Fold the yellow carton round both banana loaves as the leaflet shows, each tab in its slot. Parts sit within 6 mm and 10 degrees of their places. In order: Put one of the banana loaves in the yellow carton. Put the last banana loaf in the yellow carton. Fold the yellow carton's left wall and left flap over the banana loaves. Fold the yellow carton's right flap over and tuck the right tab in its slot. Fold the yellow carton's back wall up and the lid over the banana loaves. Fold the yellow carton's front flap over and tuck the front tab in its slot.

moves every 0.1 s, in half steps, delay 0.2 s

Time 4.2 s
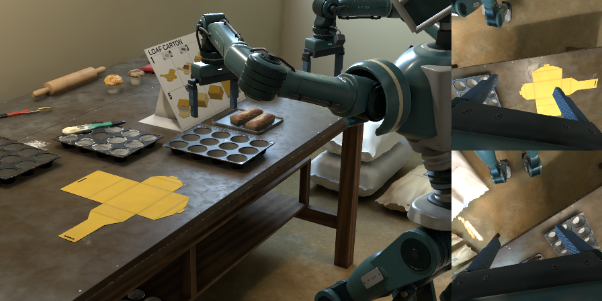C522 R570652751501600500418501442110e640602777 L493650679500600500419500441110e519606610

hold
B502502504
B508506514
B516513528
B524520542
B531526554
B536531563
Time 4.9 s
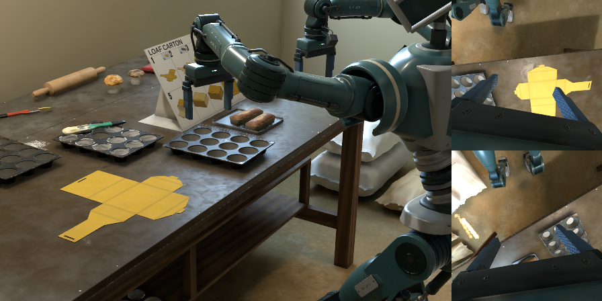C522 R558652748500600500423500436110e626602778 L486650671500600500423500436110e517606603

B539535571
B541537576
B543538578
B542537577
B540536573
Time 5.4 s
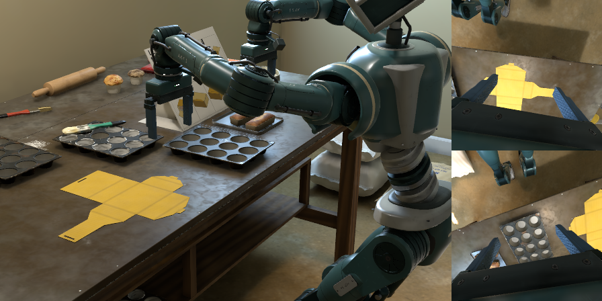C522 R514652729501600500442501419110e572602776 L463650636500600500442500418110e511606579

B536532566
B532528558
B526522547
B519516534
B511509520
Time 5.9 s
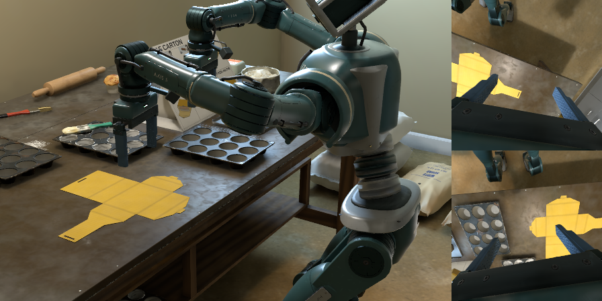C522 R480652704501600501461501408110e525602763 L451650602500600500462501407110e511606557

hold
hold
hold
hold
hold
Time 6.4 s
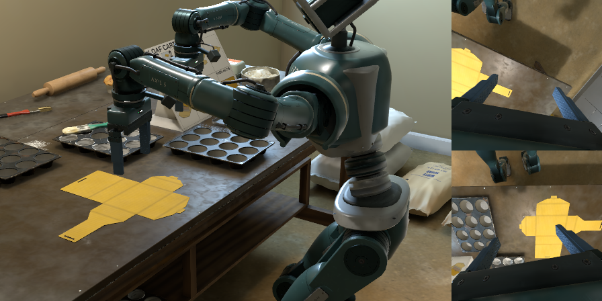C522 R476652700501600500465501406110e519602760 L451650597500600500465500406110e511606554

R500502500 L500502500
R500514500e500514500 L500514500e500514500
R500532500e500532500 L500532500e500532500
R500548500e500546500 L500548500e500546500
R500552500e499548502 L500552500e500550500
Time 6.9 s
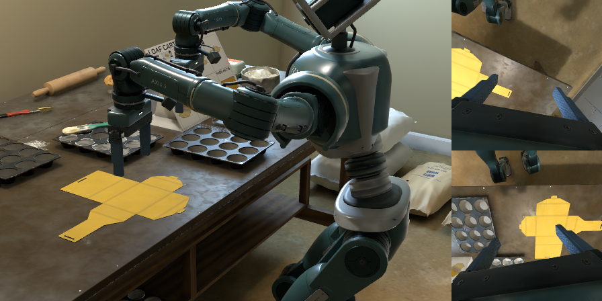C522 R475655700501600500465501406110e519606760 L451653597500600500466500406110e511609554

R500550500e499548502 L500550500e501548498
R500542500e500544500 L500542500e500544500
R500526500e501532498 L500526500e501532503
hold
hold
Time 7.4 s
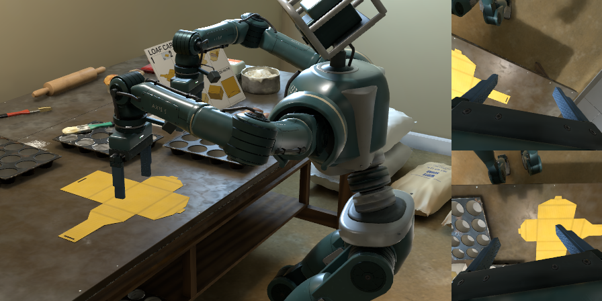C522 R475667700501600501465501406110e519617760 L451665597500600500466500406110e511621554

hold
hold
hold
R512506527496510503466
R526510557493522505500
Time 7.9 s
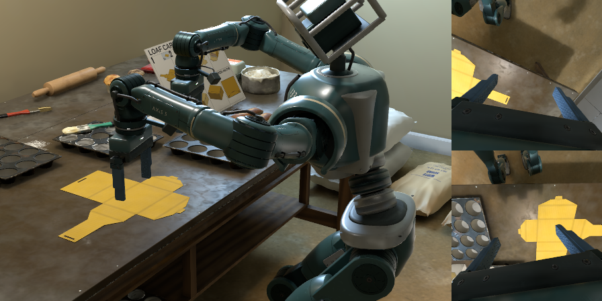C522 R475666700501600501465501406110e519617760 L451665597500600500466500406110e511621554

R539514587487534507500
R546518603483540507500
R551520610481544506500e602526613
R551518610482544504500
R550518609482544504500
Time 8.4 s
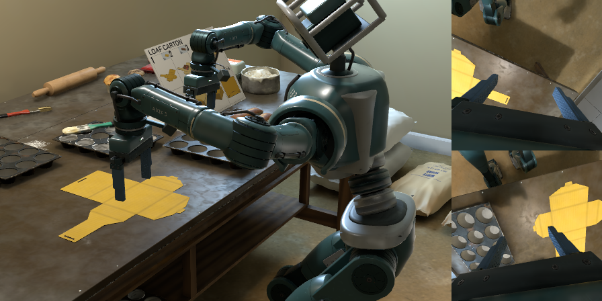C522 R485671721494599489439488422076e537622785 L451665597500600500466500406110e511621554

R550520612481544501500
R550520614479542500500
R550518612479542500500e634540543
R550518612479542497500
R551516610479542497500
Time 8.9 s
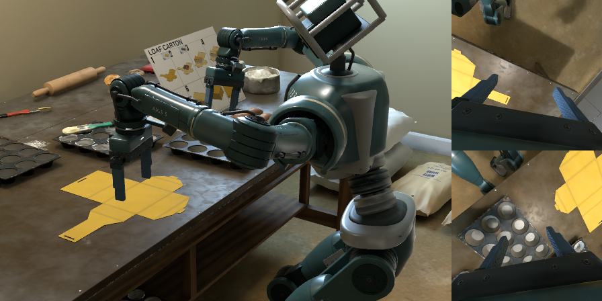C522 R498675750485596476415475454076e570633803 L451665597500600500466500406110e511621554

R550518612477542496500
R552518613475540496500
R550518612474540493500
R550518612475540491500
R551518610475538491500
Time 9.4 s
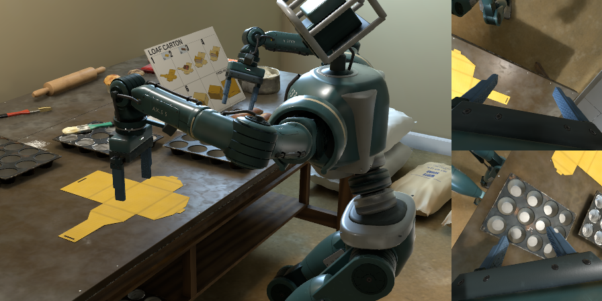C522 R512680779476590462404472495076e599643804 L451665597500600500466500406110e511621554

R551518610474538493500
R550518612474538490500
R550518612472536489500
R550518612470534488500
R549518607471534486500
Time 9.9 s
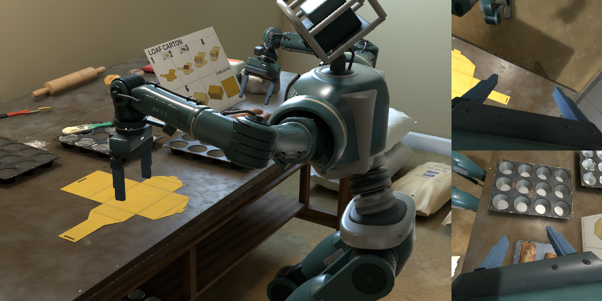C522 R525684808468581451407484533076e609645801 L451665597500600500466500406110e511621554

R541514588477528488500
R527510563484518491500
R514506533491510495500
hold
hold
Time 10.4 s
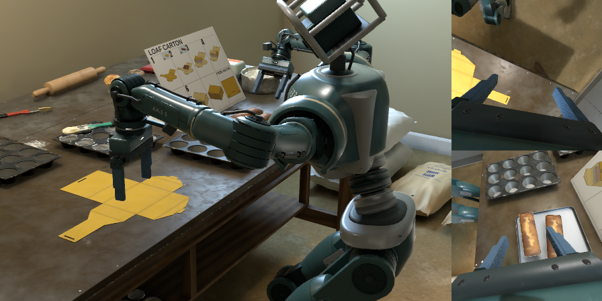C522 R534687828464574443416500554076e604645803 L451665597500600500466500406110e511621554

R500500500
R500502500500500500486
R497514494
R492530486
R487546482
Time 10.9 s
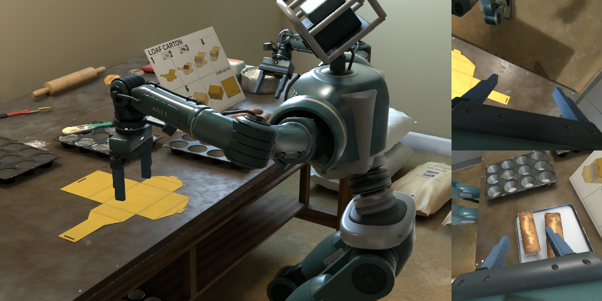C522 R534688828464574444416500554063e604645803 L451665597500600500466500406110e511621554

R486554479
R490560481
R493562487
R495554493
R496538498
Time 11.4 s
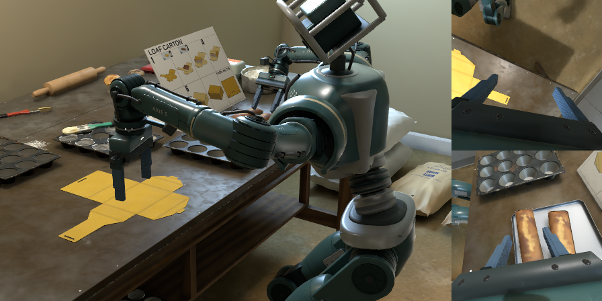C522 R532702823464574443416500554062e604646803 L451665597500600500466500406110e511621554

R499520502
hold
R500500500
R500500500500500500481
hold
hold
